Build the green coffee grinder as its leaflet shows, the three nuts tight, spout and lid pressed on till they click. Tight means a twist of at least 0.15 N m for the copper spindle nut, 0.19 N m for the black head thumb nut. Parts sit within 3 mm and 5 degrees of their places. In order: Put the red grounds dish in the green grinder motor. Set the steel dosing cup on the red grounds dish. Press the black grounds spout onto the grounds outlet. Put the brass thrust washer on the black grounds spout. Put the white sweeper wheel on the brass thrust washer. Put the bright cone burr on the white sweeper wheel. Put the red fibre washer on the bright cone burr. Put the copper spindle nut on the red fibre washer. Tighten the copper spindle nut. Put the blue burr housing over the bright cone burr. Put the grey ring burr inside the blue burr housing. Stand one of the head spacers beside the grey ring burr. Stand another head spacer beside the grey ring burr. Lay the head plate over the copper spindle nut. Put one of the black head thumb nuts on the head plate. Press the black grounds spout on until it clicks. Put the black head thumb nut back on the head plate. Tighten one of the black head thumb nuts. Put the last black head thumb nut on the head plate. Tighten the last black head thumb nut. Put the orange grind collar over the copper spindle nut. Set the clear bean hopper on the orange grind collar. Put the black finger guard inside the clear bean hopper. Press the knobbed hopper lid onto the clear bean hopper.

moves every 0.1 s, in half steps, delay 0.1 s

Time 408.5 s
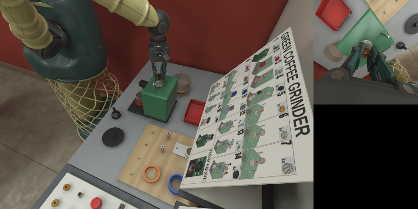C548 R498622405501600500400501506020e403496374

R499498502499600502500e511456586
R499498502499600502500
R499498502500588500500e510466580
R499498502499550502500
hold
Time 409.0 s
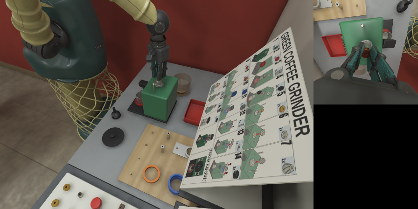C548 R498622405500600500434500575020e405487394

R497498500500502500500
hold
hold
R499500502500500500500
hold
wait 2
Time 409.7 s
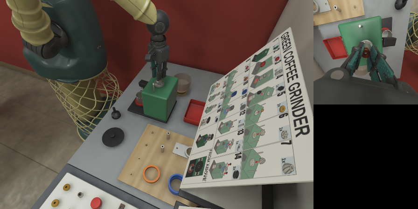C548 R497622405500600500435500576020e405487394

R500500500
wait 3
R500500500500500500514
R499498502500500500512
hold
hold
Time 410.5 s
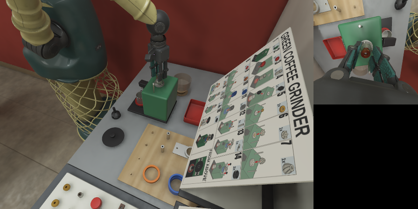C548 R497621405501600500435500576032e405487394

R500500500500496500500
R500500500500464500500
R500500500499426502500e491528431
R498500499499404502500
R500500497500400500500e489544414
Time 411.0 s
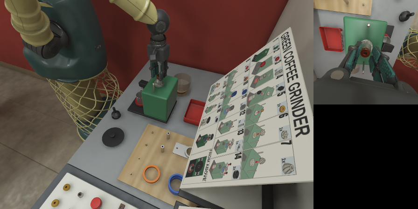C548 R497621405500600500408500538032e404492383

R500500500500400500500
R499500502500400500500e494550421
R499500502500400500500
R500502500500400500500e497552431
R499500502500400500500
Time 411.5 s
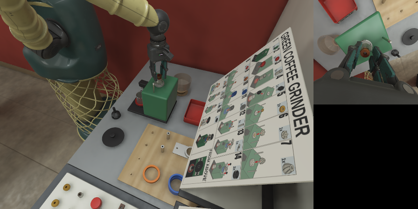C548 R497621405500600500416500446032e402505362

R499500502500398500500e498552442
R500500500500400500500
R500502500500400500500e502552453
R500500503500400500500
R499500502500400500500e503548461
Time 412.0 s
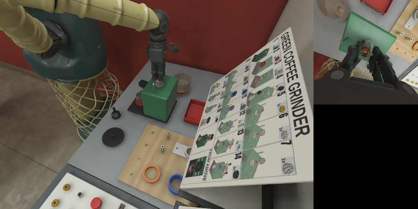C548 R497621405500600500495500400032e401518348

R500500500500398500500
R500502500500400500500e503544467
R499500502498400499500
R499500502498402499500e503540474
R499500502500432500500
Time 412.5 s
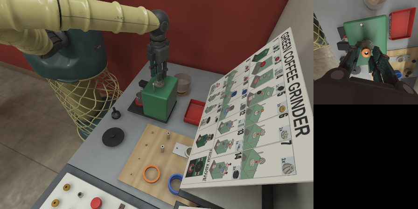C548 R497621405501600500579500438032e402529340

hold
R502500501500496500500
R500498503499500502468
hold
hold
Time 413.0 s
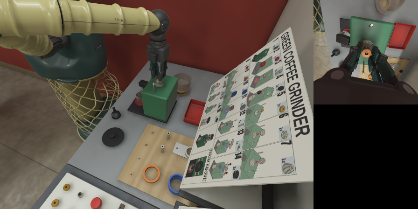C548 R497621405500600500586500448023e402531339

R496500502
R496500502500504500500
R496500502500534500500
R496500502500574500500e496474517
R497500503500596500500
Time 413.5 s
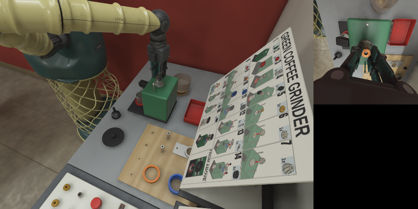C548 R497621405500600500569500427022e402528341

R499500502502602501500e496460527
R499500502502604501500e499460530
R499500502500604500500
R498500499502602501500e498456537
R498500499502602501500e498458537
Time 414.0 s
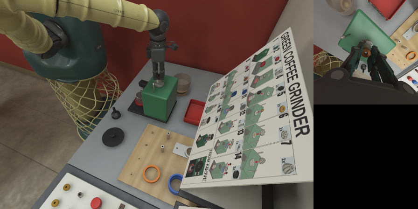C548 R497621405501600500480500402021e401516350

R497500500502602501500e501454544
R497500500499602502500e503452551
R497500500499602502500
R497500500502602501500e502448561
R497500500500602500500e504450565
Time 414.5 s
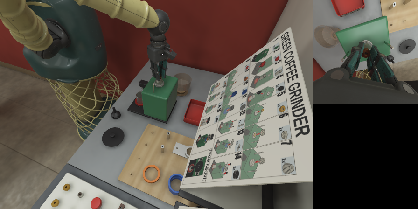C548 R498621405501600500408501460020e402503364

R497500500499604502500
R497500500500602503500e507452577
R497500500500600500500e508456576
R497500500500580500500
R500500500500488500500e499506492
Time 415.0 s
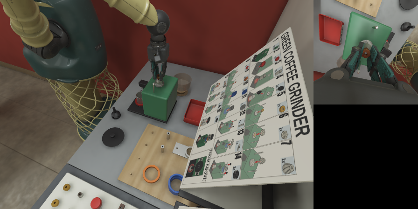C548 R498622405501600501411500546020e404491382

hold
hold
hold
hold
R500500500500498500515
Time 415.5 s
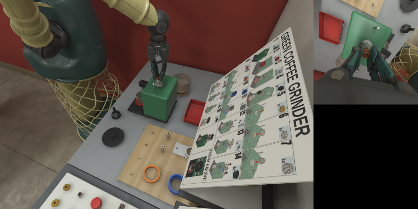C548 R498622405501600501405500530020e403494378

R500500500500498500513
hold
hold
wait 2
R499484502
R498470499
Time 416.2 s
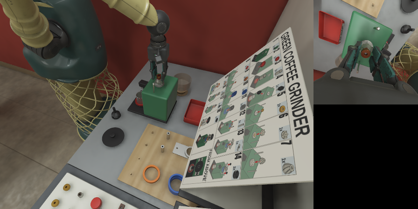C548 R497621405500600501404500529033e402493378

R501464483497498500500
R504466463493496502500e484496495
R511472435489494501500e489500491
R514480412486492502500e495502491
R519492400483490502500e505508491
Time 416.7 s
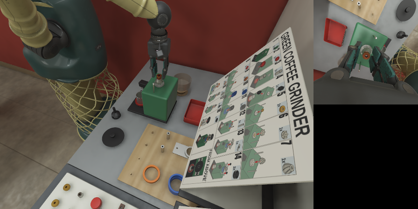C548 R499613394500600495403501525033e398493377

R523506398480490502540e515512491
R523522398480490502540e522516492
R520532401483490502540e527518491
R519544405482490501540e535520495
R519552410480490502540e541522497
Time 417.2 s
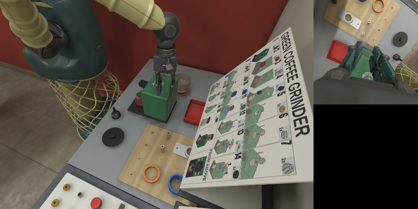C548 R504617367499598480401502516033e404498373

R518560414480490502540e544526497
R516564416482490501540e547526496
R513564416483490499518e547528496
R513564416484492500500e548532495
R513564416483492502500e548538495
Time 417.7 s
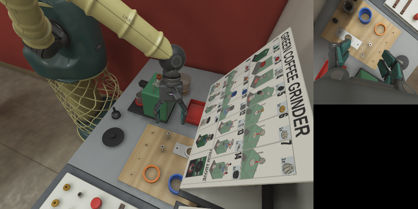C548 R508634343500594465400502507085e416506370

R513564416482490501500e548538495
R512564415482490501500e546540493
R511562416484490500500
R512562418484490500500
R511558422484492500500
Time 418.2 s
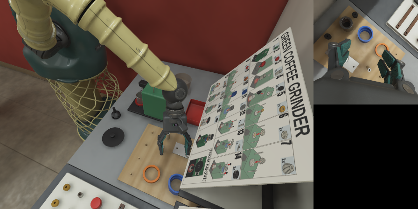C548 R512651319502588452400501498085e428518368

R508550435487492500500e538542494
R506542451490494500500e527536491
R503530467493496499500
R504522483
R502512494
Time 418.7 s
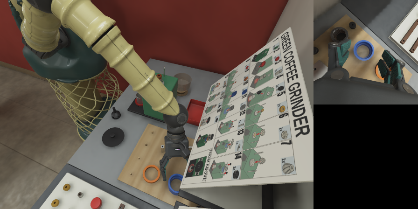C548 R514663305504583445400500493085e435526366

hold
hold
hold
R501512493
R501524483
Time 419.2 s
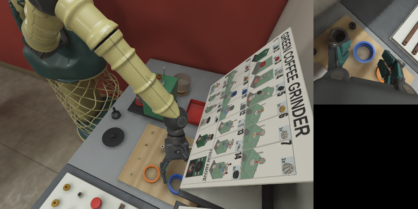C548 R514664304504583444400500493085e436528366

R501530480
R501528483
R501522486
R502518488e505518491
Re502512494
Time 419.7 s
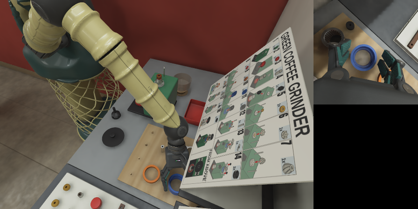C548 R514672299504583444400500493085e439534363

hold
R500498500498500499474
hold
hold
hold
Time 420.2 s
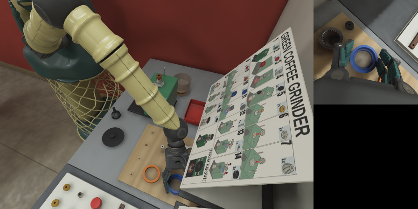C548 R514672299504583444400500493071e439534363

hold
hold
R500484503
R500470503
R500460510e480476499
R497460523
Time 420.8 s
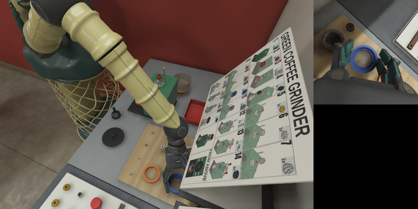C548 R514668299504583444400500493071e436531364

R496454543
R496448566500498503500
R495438580e483442540
R494434585500498500500e477440541
R494436585500498500500e475440544
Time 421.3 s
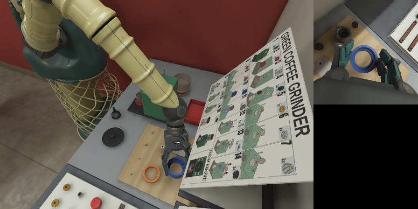C548 R513654315505583444400500491071e432516373

R494436587e475444547
R496434589502498501500e472446547
R496434589e472448547
R495436586e472452544
R495436586e472454544
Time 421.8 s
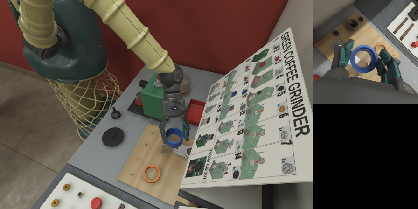C548 R511637338506583444401500489071e425501387

R496438589500498500500e471458546
R497438590e471460546
R496438592e474464546
R499440591e474466546
R495444593e475468547
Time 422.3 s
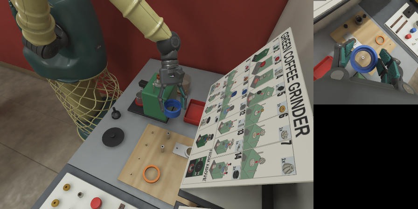C548 R510620362507582444401500488071e417490400

R491448595e475470547
R481458597e474472548
R472470598e474474548
R465484595e476476550
R460492591e478478549
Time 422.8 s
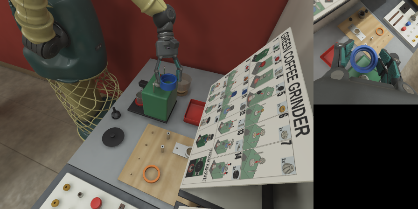C548 R506609388507582444401501488071e410482414

R462500577e483484540
R470506560
R482516535
R494520513502500501500
R499514504
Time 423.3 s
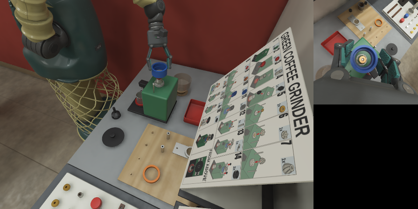C548 R498611403507582444401500488071e409480423

hold
R499500502
hold
hold
hold
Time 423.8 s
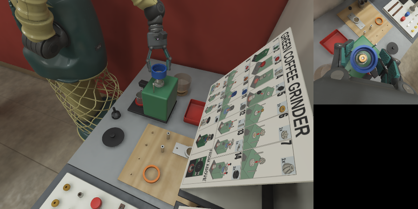C548 R498612404507583444401500488071e409480423

hold
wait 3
R500502500
R500508500
R500512500
R500510500
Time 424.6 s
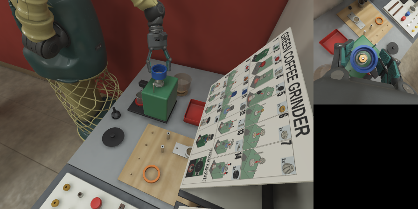C548 R498614404506583444401500488071e410480423

R499508502
R497510500
R500510500
R500510500e508506496
R500510500e508506496
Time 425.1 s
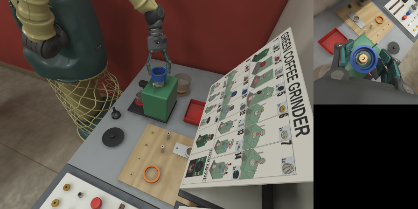C548 R498616404507583444401500488071e412481424

R500510500e510504500
R499510502e509504502
R499512502
R500512500
R500510500
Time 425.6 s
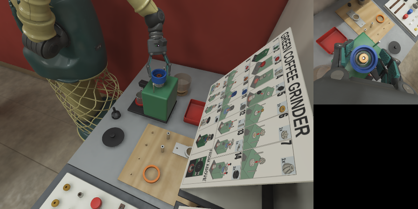C548 R498620403506583444401500488071e414482424

R500510500
R499510502
R499510502
R500510500
R502510501
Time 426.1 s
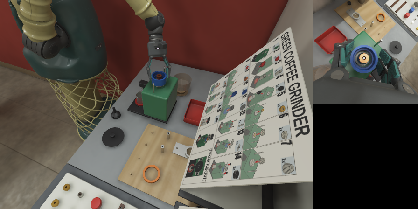C548 R497623403507583444401500488071e416483425

R500510503
R499510502
R500510500e508506496
R500508500e508506496
R500508500e506504499
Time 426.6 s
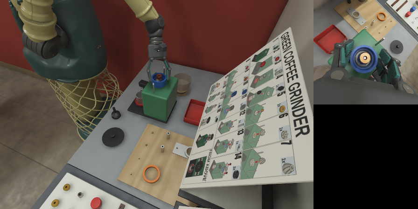C548 R498626403506583444401500488071e419484425

R499506502e506502502
R499504502e504502501
R499504502e503502500
R500500500
hold
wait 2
